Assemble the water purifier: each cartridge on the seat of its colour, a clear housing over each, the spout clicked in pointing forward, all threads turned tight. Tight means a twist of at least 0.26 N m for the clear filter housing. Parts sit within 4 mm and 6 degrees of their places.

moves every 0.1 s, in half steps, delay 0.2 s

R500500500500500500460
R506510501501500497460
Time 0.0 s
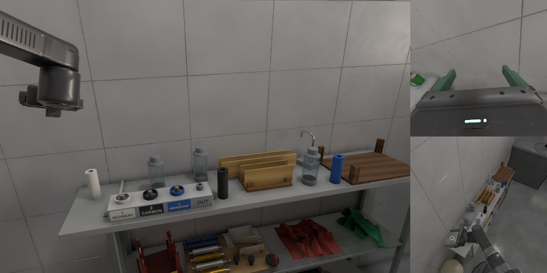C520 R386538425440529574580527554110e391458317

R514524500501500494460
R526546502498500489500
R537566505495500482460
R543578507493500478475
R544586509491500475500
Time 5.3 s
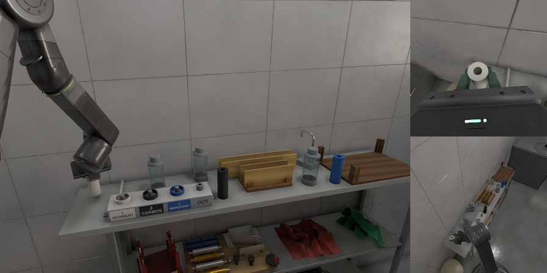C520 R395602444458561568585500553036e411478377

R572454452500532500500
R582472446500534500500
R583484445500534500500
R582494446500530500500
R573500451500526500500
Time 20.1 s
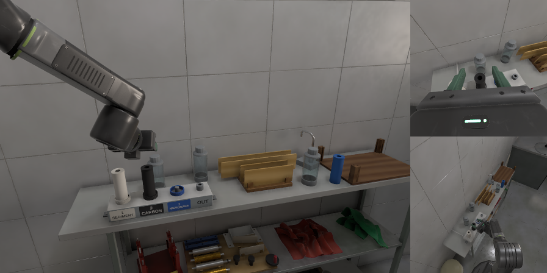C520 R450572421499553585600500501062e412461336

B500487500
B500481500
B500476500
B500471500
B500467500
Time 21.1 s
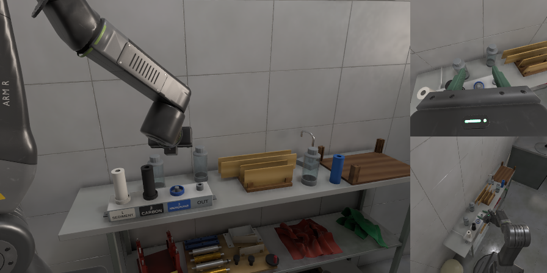C520 R477571426499553585600500501062e436461341

B500442500
B500439500
B499436500
B499433500
B500431500
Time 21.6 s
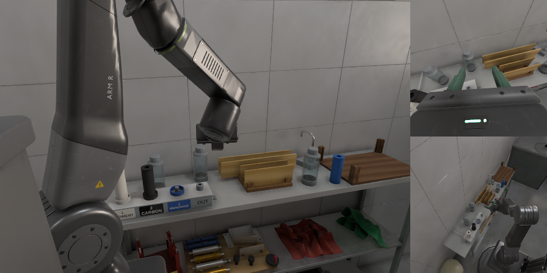C520 R508572433499553585600500501062e466461347

B500430500
B500429501
B500428501
B500427500
B500427500
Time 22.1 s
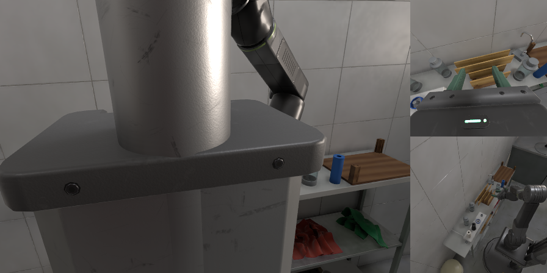C520 R546572440499553585600500502062e504461355

B500428500
B500429500
B500430501
B500431501
B500433500
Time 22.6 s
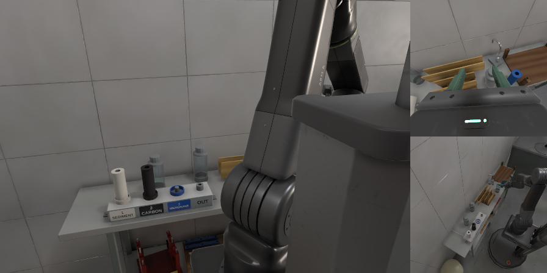C520 R589572449499553585600500502062e551461365

B500436500
B500439500
B500442500
B499446500
B499449500
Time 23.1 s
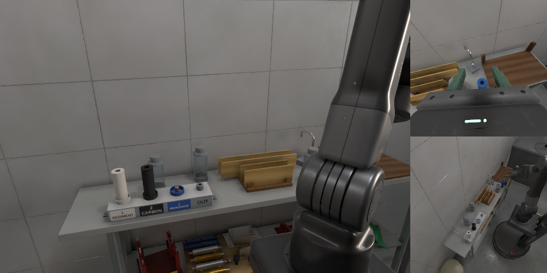C520 R621572456499553585600500502062e579461370

B500453500
B501457501
B500462501
B500467500
B500472500
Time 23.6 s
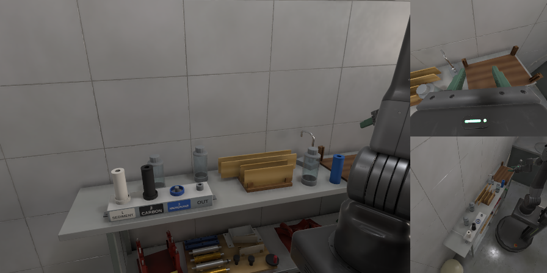C520 R649572462498553585600500502062e610461377

B500477500
B500483500
B500488500
B500493500
hold
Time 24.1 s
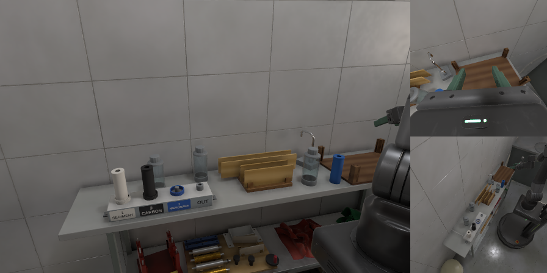C520 R659572464498553585600500502062e620461379

hold
R481506496500496500495
R464516493497490499500
R455520489496480501500
R449520488494470499500
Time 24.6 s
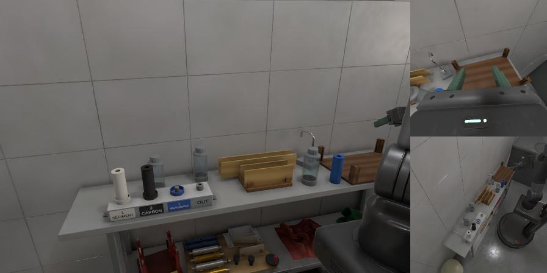C520 R658573464497554584600500504062e622461379

R448522487494468499500
R448522487493466500500
R448520487492466498500
R448520487493466497500
R448524487493466497500
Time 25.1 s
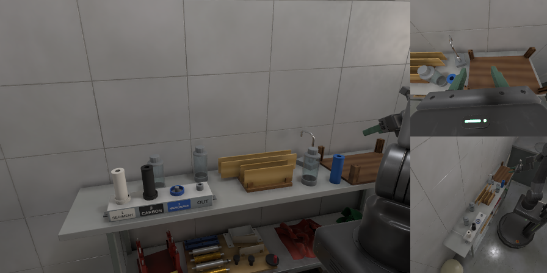C520 R644579460474558577595500532057e624462383

R449526488493466497500
R450526490495466496500
R452528489495466496500
R456530491495466496500
R461532495495470496500
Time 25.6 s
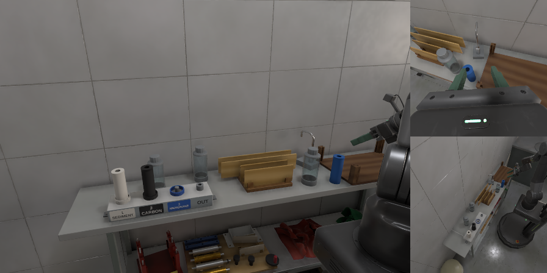C520 R629587456452564559577500563057e626465391

R468534499496478498500
R478532503499486498500
R488518501
hold
hold
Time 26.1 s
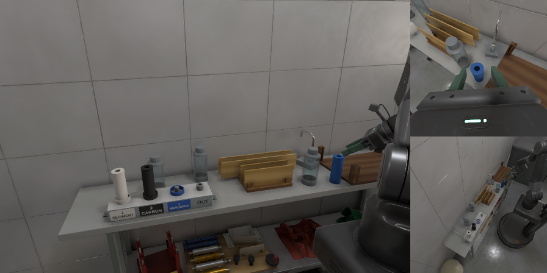C520 R622595457443567548565500576057e628469400

R499500498
R497502499
R491516504
R483530507
R482536509
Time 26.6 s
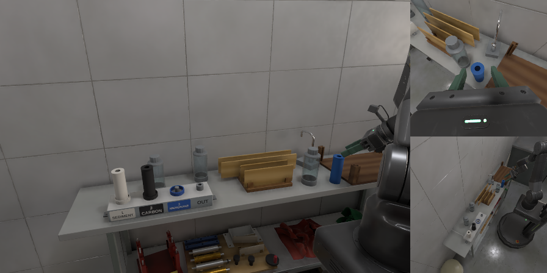C520 R621596457443567548565500576057e629470402

R482536509
R487534509
R488528508
R492514503
hold
